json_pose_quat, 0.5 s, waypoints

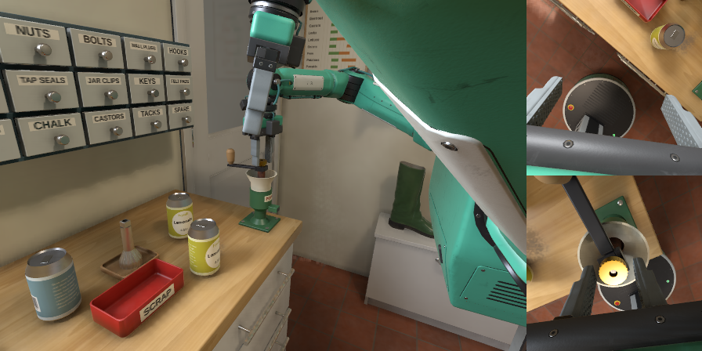R 564 -129 198, 0 0 -100, -32 -95 0, 41. L 432 205 360, 17 10 -98, 45 -89 -1, 110. Camera 257 563 412, 38 -87 -33, -91 -41 3
{"right": {"position": [0.564, -0.129, 0.198], "rotation": [0.000, -0.986, 0.164, -0.002], "gripper": 0.041}, "left": {"position": [0.432, 0.205, 0.360], "rotation": [0.028, -0.968, -0.230, -0.094], "gripper": 0.110}}

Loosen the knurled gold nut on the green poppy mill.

{"right": {"position": [0.564, -0.129, 0.199], "rotation": [0.002, -0.744, 0.669, -0.001]}, "left": {"position": [0.432, 0.206, 0.360]}}
